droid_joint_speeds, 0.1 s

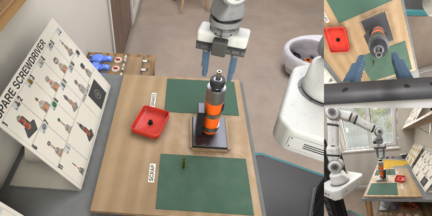R joints -45 5 116 1 59 129, 344 290 253, -1 1 -100, -99 -11 1, 51. Torso joints 450. Camera 201 911 734, 31 -65 -70, -90 -43 1

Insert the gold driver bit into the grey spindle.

[-0.27, 0.41, -0.49, 0.01, 0.07, -1.18, 0.60, 0.000]
